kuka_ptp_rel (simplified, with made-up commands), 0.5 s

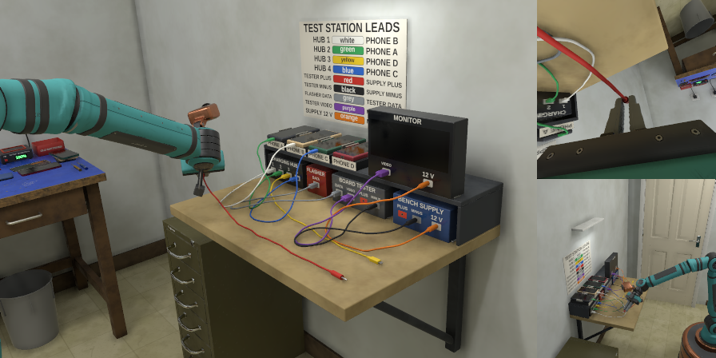R joints -13 7 109 69 42 -94, 771 308 96, 40 74 -54, -88 48 1, 10. Camera 67 -878 535, 59 74 -33, 77 -64 -7

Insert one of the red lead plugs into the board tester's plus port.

PTP_REL {A1 -1.43, A2 -2.78, A3 -2.33, A4 -17.46, A5 -15.75, A6 29.75}
GRIP(0.0)
